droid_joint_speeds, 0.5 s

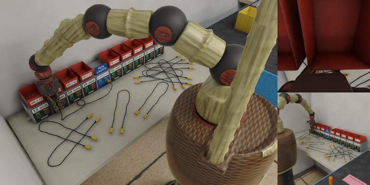R joints -14 65 20 46 2 53 25, 766 193 53, -6 1 -100, -20 -98 1, 11. Torso joints 422. Base. Camera -45 602 883, 43 -60 -68, -82 -57 -2

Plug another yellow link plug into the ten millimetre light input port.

[-0.01, -0.02, 0.01, 0.02, 0.00, -0.02, 0.01, 0.80, 0.000, 0.000, 0.000, -0.002]
